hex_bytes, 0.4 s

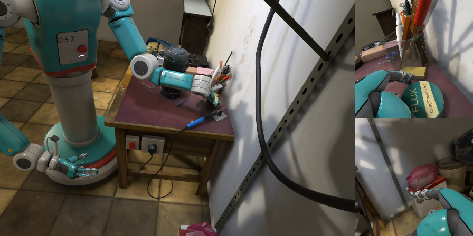R -198 552 393, 73 34 59, 63 0 -78, 63, tips 10 -8 81, 16 69 82, 4 70 83, -6 27 44, -14 26 41. L 212 448 676, 60 80 6, 10 0 -99, 63, tips 10 7 81, 16 -70 82, 4 -70 83, -6 -26 44, -14 -26 39. Camera 928, 9 64 76, 99 -14 0

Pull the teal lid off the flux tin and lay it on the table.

8008008008008008000008008008008008008008008008008008008008008008008008008008008008006C380A76481980387F80E8048827FF800800800800800800
